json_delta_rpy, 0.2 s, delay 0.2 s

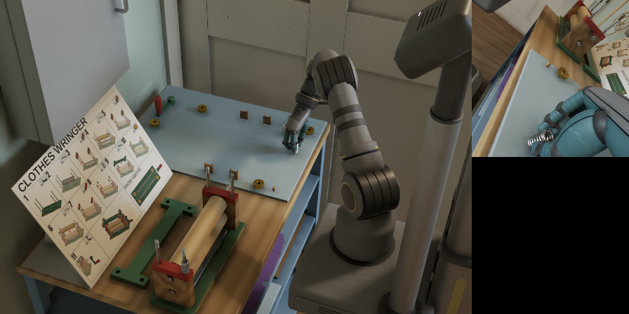R 320 -312 38, 0 0 -100, 37 93 0, 10, tips 13 26 104, 18 49 106, 3 48 105. Base. Camera -86 1102 1249, 29 -70 -65, -93 -38 -1

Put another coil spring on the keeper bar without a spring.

{"arm": {"position": {"x": 2.1, "y": 14.8, "z": 26.0}, "rotation": {"roll": 0.0, "pitch": 0.0, "yaw": -0.5}, "grip": 0.00}}
